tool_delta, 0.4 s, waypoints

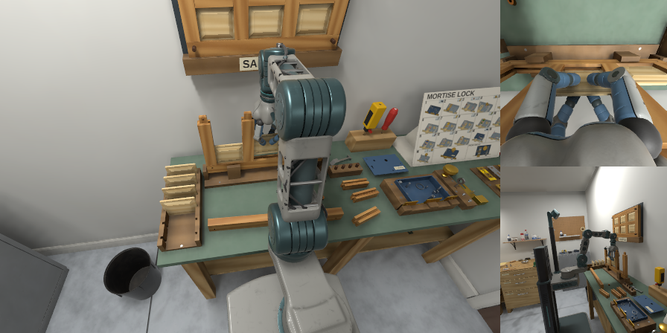R 60 515 589, 0 100 0, -80 0 61, 22, tips 0 -21 156, 22 0 156, 0 20 157, -20 0 156. Base. Head -9 49. Camera 655, 0 75 66, 100 0 0

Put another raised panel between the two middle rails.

R499500531500500500485t501513494i478499489m503480489r519499489
